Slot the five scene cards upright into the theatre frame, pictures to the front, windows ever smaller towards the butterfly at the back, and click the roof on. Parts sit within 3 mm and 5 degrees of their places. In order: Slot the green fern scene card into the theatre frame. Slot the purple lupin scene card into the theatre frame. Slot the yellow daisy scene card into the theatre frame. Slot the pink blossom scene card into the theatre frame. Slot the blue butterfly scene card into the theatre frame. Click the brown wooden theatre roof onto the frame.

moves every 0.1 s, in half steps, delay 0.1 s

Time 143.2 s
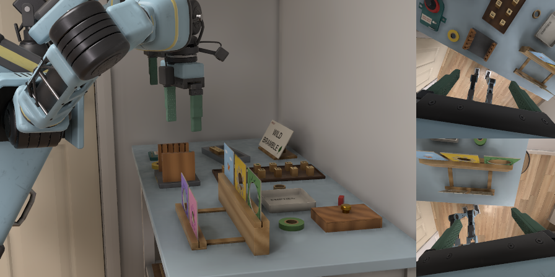C513 R487566565500600500547500412110e455516495 L469560668500600500546500411110e410520715

hold
B500502502
B499506506
B498513512
B497519518
B497525523
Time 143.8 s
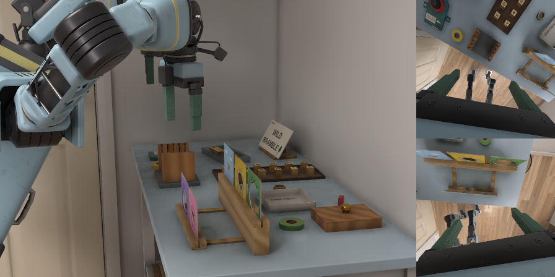C513 R485566572500600500550500413110e456516502 L464560675500600500549500413110e403520720

B496529527
B495532530
B495533532
B495534533
B495534532
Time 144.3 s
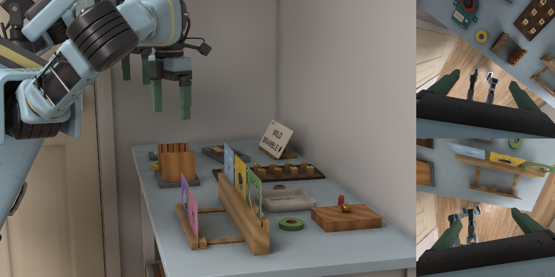C513 R478566597500600500558500419110e456516521 L446560697500600500558500419110e384520734

B495532530
B495529527
B496524524
B497519519
B498514513
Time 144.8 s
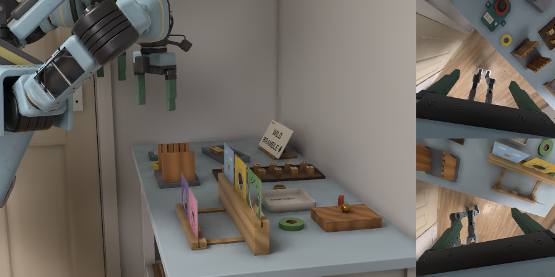C513 R467565622500600500567500425110e454516545 L425560718500600500566500425110e358520748

B499508507
hold
hold
hold
hold
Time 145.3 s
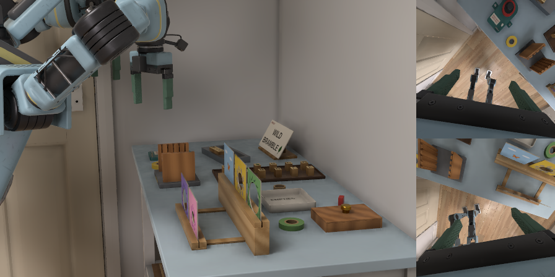C513 R466566625500600500568500427110e453516550 L422560720500600500568500426110e352520751

hold
hold
hold
R512502488500494500460
R525504473500488500460
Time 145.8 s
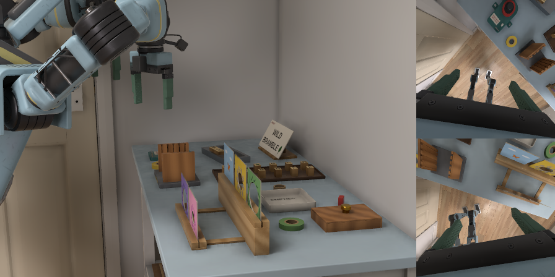C513 R466566625500600500569500428105e453517549 L422560721500600500568500426110e352520751

R544506451500478500460
R561508432500470500460
R571510424500466500460e508582459
R573510420500464500461e499570463
R573510420499464498500e493554470
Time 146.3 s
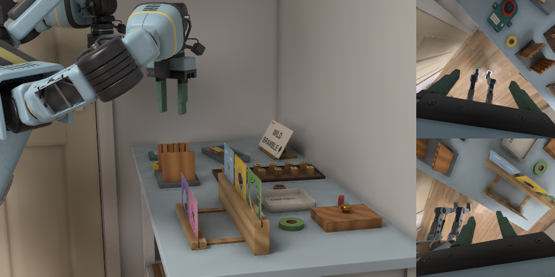C513 R482568607499600501586501449033e455536539 L422560721500600500568500426110e352520751

R573510420497464499500e487532475
R573510418497464499500e477500478
R574510417499464498500e467470480
R574508417499462498500e466452489
R573508418499462498500e476450500
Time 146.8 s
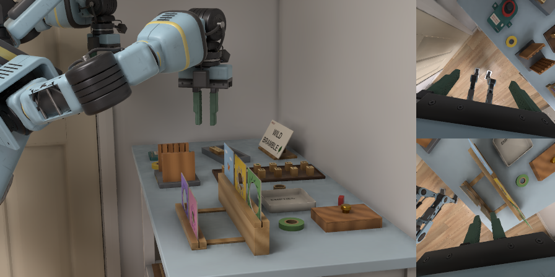C513 R502571586499600501598501482023e449536534 L422560721500600500568500426110e352520751

R572508423498464496500e489468505
R566510428498464496500e505496506
R552512441499462498500e513512505
R541516455499466498500
R542536457499480498500
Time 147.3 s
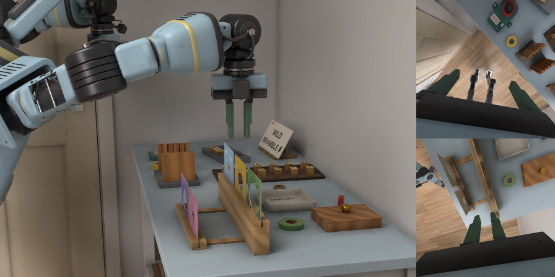C513 R518574568500600501599500516023e450535535 L422560721500600500568500426110e352520751

R542558457
R530556469
R513542485
R503520497
hold
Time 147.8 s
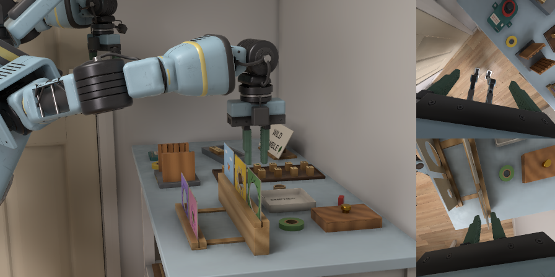C513 R524586562500600500598500519023e452540535 L422560721500600500568500426110e352520751

hold
hold
R498510501500498500500
R496520502
R496530502
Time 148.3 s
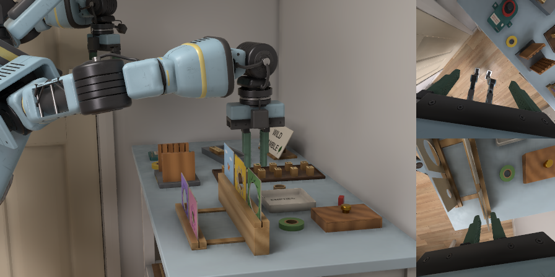C513 R524588562500600500598500519023e452540535 L422560721500600500568500426110e352520751

R498538501
R500534500
R500524500
R500512500
hold
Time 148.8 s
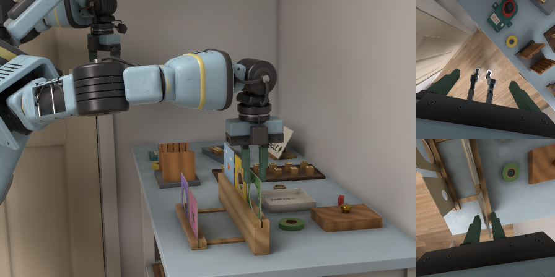C513 R523596562500600500598500520023e451541534 L422560721500600500568500426110e352520751

hold
R500500500500500500478
hold
hold
hold
R500492500
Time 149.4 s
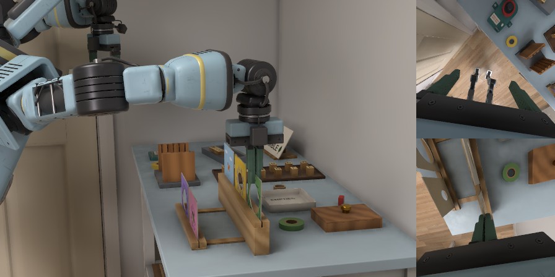C513 R523596562500600500598500520001e451541534 L422560721500600500568500426110e352520751

R500476500
R500450500
R500422500
R501404502e507478515
R497398503e501448522
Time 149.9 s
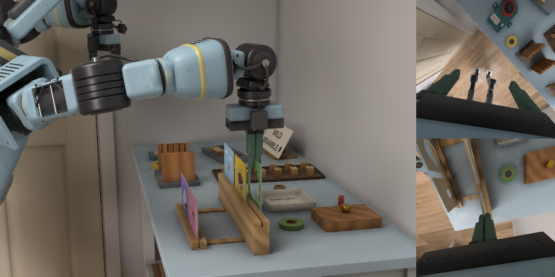C513 R523582562500600500598500519001e452538536 L422560721500600500568500426110e352520751

R488414526e495436522
R473448561e494454516
R461484584
R457504593500500500500
R454512596
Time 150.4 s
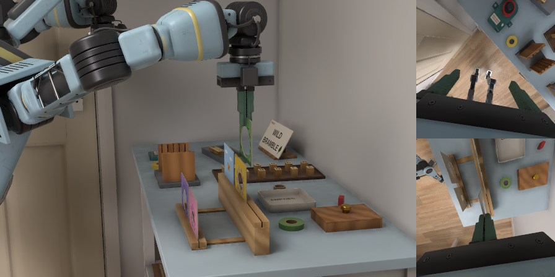C513 R517567576500600500598500519001e451528539 L422560721500600500568500426110e352520751

R454514596
R455514598
R455516598e509470529
R455516598e510466537
R454514596e516472539
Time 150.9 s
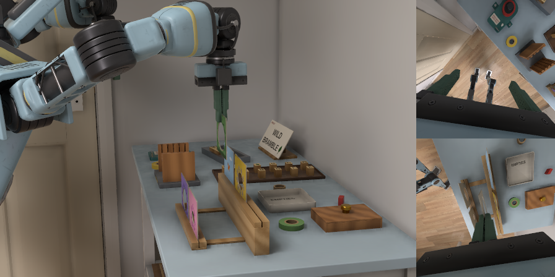C513 R505571602500600499598500519001e453521547 L422560721500600500568500426110e352520751

R454514596
R455514598
R453514599
R453512599
R455514598
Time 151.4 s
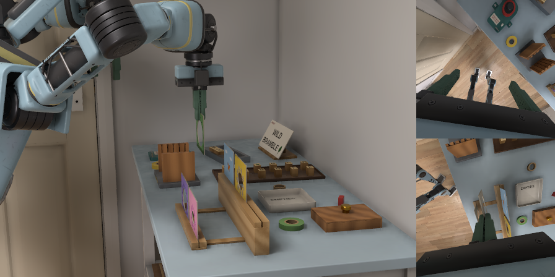C513 R493574626500600499598500519001e457513559 L422560721500600500568500426110e352520751

R455514598
R455514598e517488576
R455514598e531510572
R456514597e535522572
R456512597e533526577
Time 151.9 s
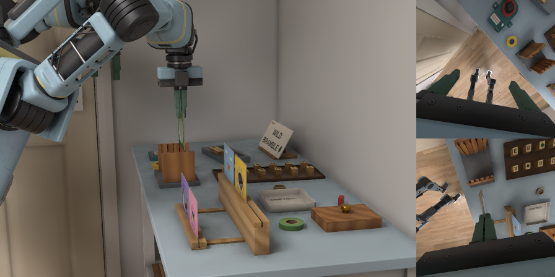C513 R480578652500600499598500519001e461508580 L422560721500600500568500426110e352520751

R456512595e530530579
R457512593e526534581
R463512578e521534570
R474508554501500502500e516530550
R486504531e510520526
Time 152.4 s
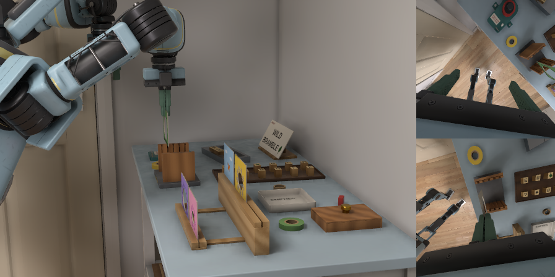C513 R468581679500600499598500519001e470517603 L422560721500600500568500426110e352520751

hold
hold
hold
hold
R501512497
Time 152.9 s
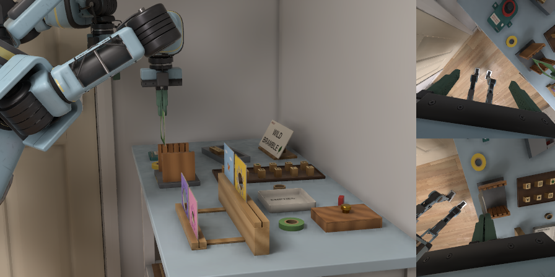C513 R467582681500600500598500519001e470518605 L422560721500600500568500426110e352520751

R503522497e511520495
R503526497e514528498
R501526497e513524499
R500528500
R500534500
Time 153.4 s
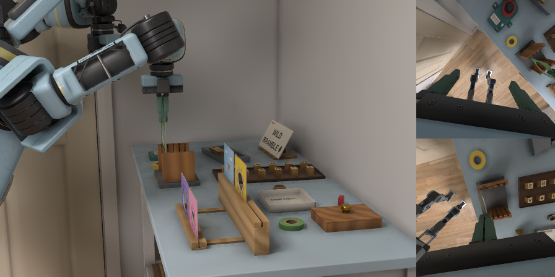C513 R468588680500600500598500519001e473524604 L422560721500600500568500426110e352520751

R500552500
R500564500
R500564500e514536507
R500554500e518546501
R500540500e512532501
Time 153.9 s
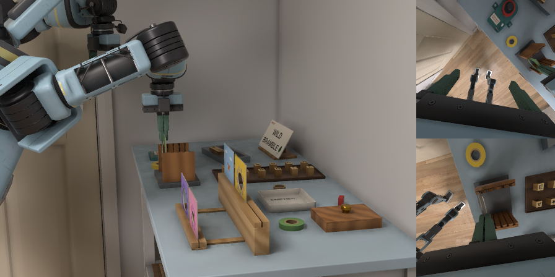C513 R467601680500600500598500519001e475529606 L422560721500600500568500426110e352520751

R500526500e505516502
R500512500
hold
hold
R500500500
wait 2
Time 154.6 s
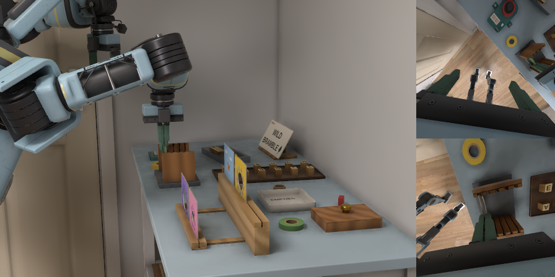C513 R467607680500600500598500519001e477534606 L422560721500600500568500426110e352520751

hold
R500500500500500500510
R500500500500500500508
hold
hold
hold
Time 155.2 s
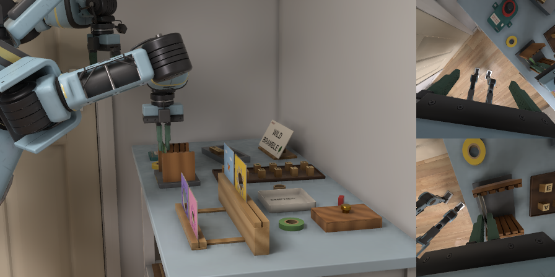C513 R467607680500600500598500519008e477534606 L422560721500600500568500426110e352520751

R500490500
R500476500
R500446500
R501422497
R508434470
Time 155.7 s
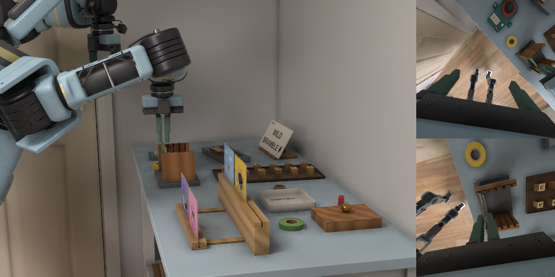C513 R468596680500600500598500519008e475529605 L422560721500600500568500426110e352520751

R516466433500500500514
R521492411e507514409
R524506403e505528401
R524512399
R522512400
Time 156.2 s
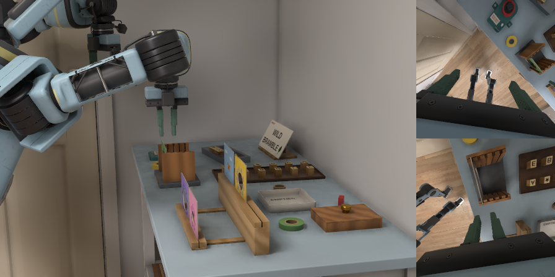C513 R473593657500600500598500519022e475532580 L422560721500600500568500426110e352520751

R522512400
R524512399
R525512401
R525514401
R524512399
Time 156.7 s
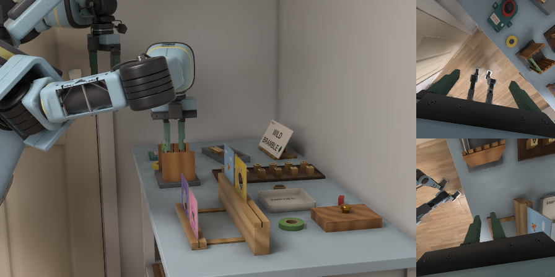C513 R478596632500600501598500519022e470542558 L422560721500600500568500426110e352520751

R522512400
R523512401
R523512406
R518508428
R511504453
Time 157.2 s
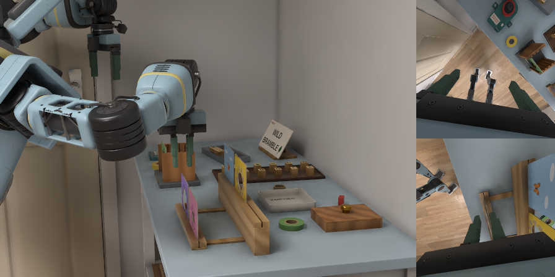C513 R484599606499600501598500519022e458561537 L422560721500600500568500426110e352520751

R506502475
hold
hold
hold
R501508502
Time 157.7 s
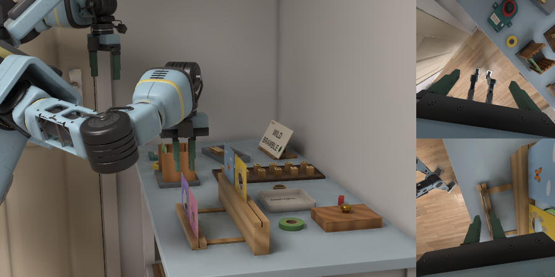C513 R485600602500600500598500519022e454566534 L422560721500600500568500426110e352520751

R501520502
R500532500e495498494
R502538499e494500496
R500532500499500498500
R500522500
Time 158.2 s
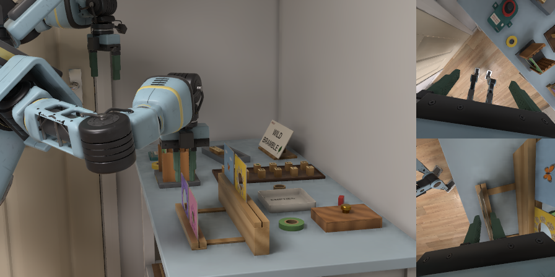C513 R485607602500600500598500519022e453566533 L422560721500600500568500426110e352520751

R500512500
R500504500
hold
R500500500500500500478
hold
hold
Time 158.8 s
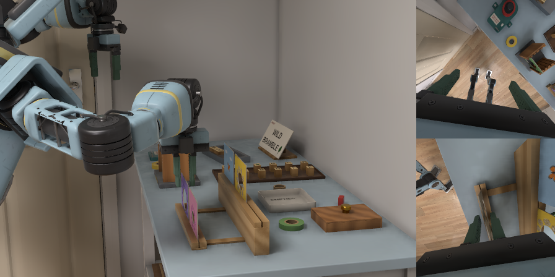C513 R485609602500600500598500519008e453567533 L422560721500600500568500426110e352520751

hold
R500498500
R500484500
R501464502
R500436504
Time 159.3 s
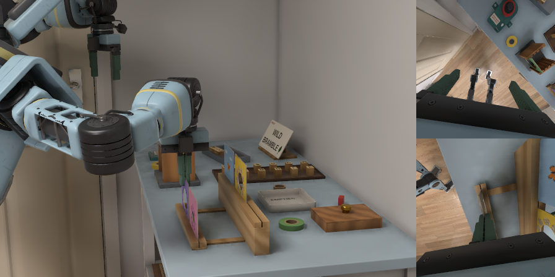C513 R485608602500600500598500519001e453566533 L422560721500600500568500426110e352520751

R499412512
R494408531
R489416553
R487436577
R483460593
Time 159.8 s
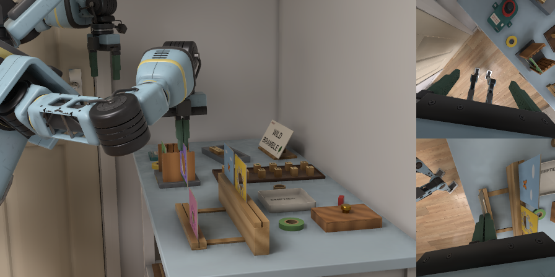C513 R484586608501600500598499519001e460556540 L422560721500600500568500426110e352520751

R481480603501500502500
R482494605
R482502605e532446584
R482504605e528454590
R481502608e524458595
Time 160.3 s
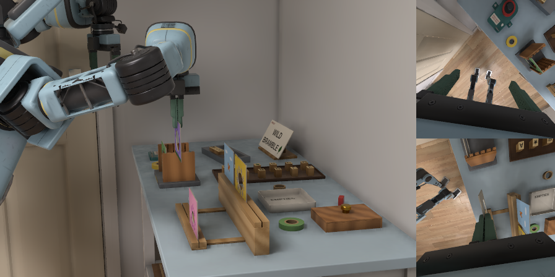C513 R479581638500600499598500519001e472534566 L422560721500600500568500426110e352520751

R481502608
R480502606
R482502605
R483502602
R482502596e496488592
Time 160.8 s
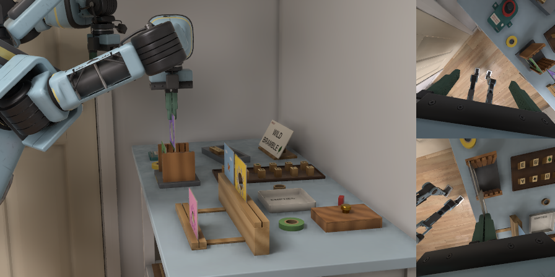C513 R474581667500600499598500519001e474525594 L422560721500600500568500426110e352520751

R487500572e497498570
R493500547
R498500521
hold
R500500500
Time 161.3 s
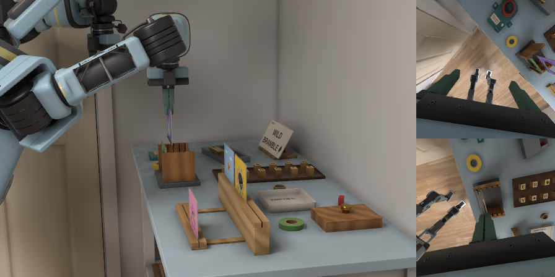C513 R472581682500600499598500519001e473524605 L422560721500600500568500426110e352520751

hold
R500502500
R499512498
R501524497
R502528499
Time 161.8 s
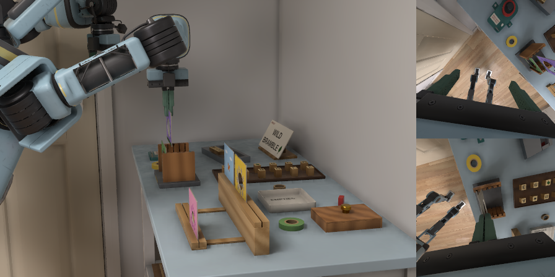C513 R472584681500600500598500519001e474525605 L422560721500600500568500426110e352520751

R500528500
R500528500
R500532500
R500550500
R500564500
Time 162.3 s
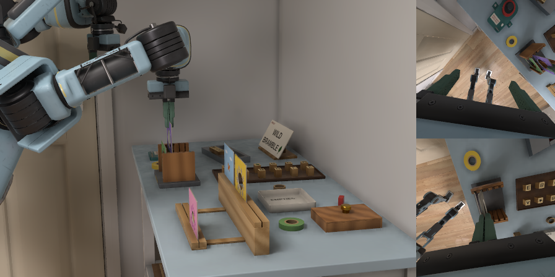C513 R472594681500600500598500519001e475529605 L422560721500600500568500426110e352520751

R500564500
R500554500
R500542500
R500526500e505518502
R500514500
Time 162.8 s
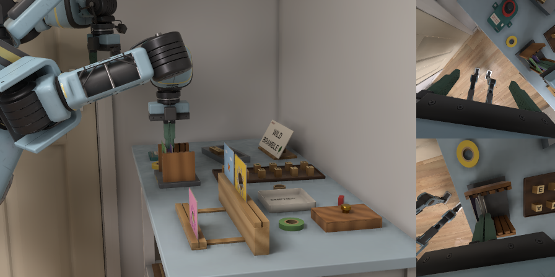C513 R472607681500600500598500519001e477534607 L422560721500600500568500426110e352520751

hold
hold
hold
R500500500
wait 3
R500500500500500500510
R500500500500500500509
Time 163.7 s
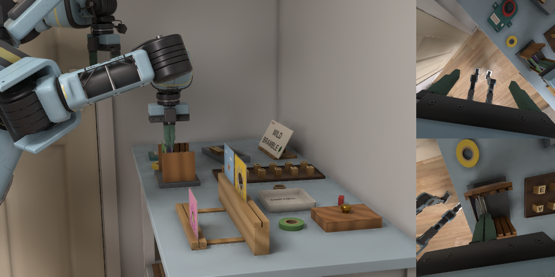C513 R472607681500600500598500519003e477535607 L422560721500600500568500426110e352520751

hold
hold
R500494500
R502480499
R502458499
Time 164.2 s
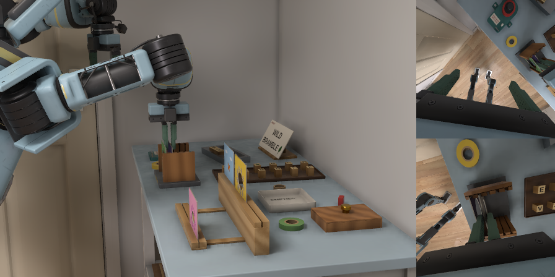C513 R472605681500600500598500519010e477534606 L422560721500600500568500426110e352520751

R501426497
R508418483
R527444448
R545474416500500500512e506508413
R552490402e506520403
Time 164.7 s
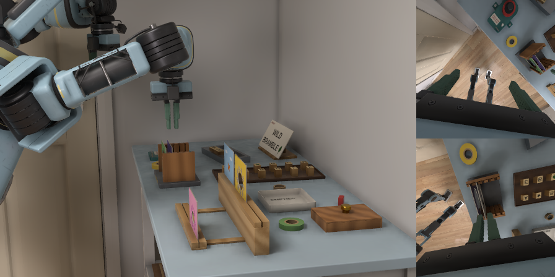C513 R476590674500600500598500519010e475528600 L422560721500600500568500426110e352520751

R552494402e499520406
R551496404e494524410
R551496404e491532414
R552496403
R550496402
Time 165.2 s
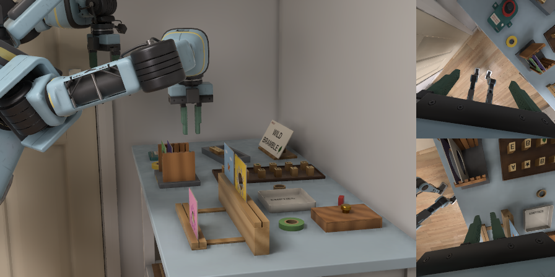C513 R489588647500600500598500519022e475535574 L422560721500600500568500426110e352520751

R550494402
R551494404
R552494403
R552496402
R552496402
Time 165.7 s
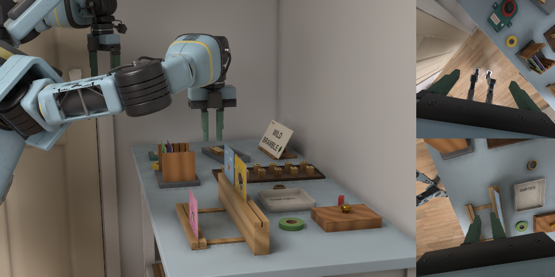C513 R505587617500600501598500519022e467546551 L422560721500600500568500426110e352520751

R551496404
R550494407
R543496416
R532498439
R519498465
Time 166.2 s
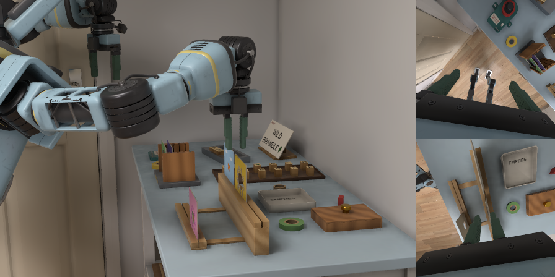C513 R516586595500600501598500519022e463552544 L422560721500600500568500426110e352520751

R509498485
hold
hold
hold
hold
R500510500
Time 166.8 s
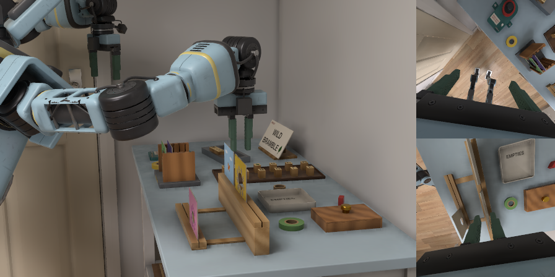C513 R518586592500600500598500519022e462552543 L422560721500600500568500426110e352520751

R499520498
R499532498
R502538499
R502534499
R500526500
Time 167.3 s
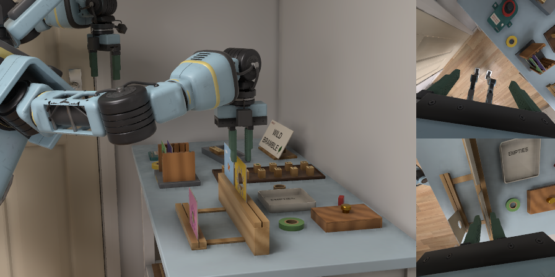C513 R518594592500600500598500519022e462555542 L422560721500600500568500426110e352520751

hold
R500504500
hold
R500500500500500500478
hold
hold
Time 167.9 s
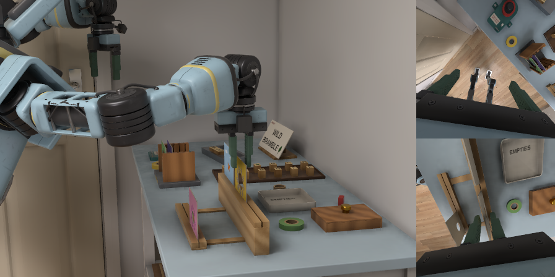C513 R518596592500600500598500519011e461556542 L422560721500600500568500426110e352520751

hold
R500490500
R500474500
R500448500
R500420500
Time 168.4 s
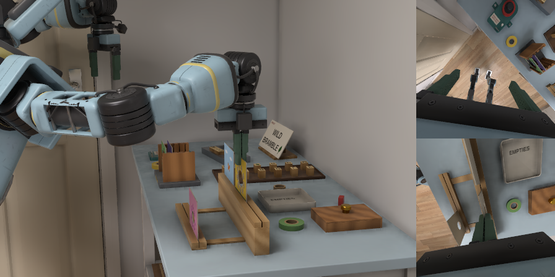C513 R518592592500600500598500519001e462554542 L422560721500600500568500426110e352520751

R499400503
R496394506e513462525
R485416529
R470462564
R459494589
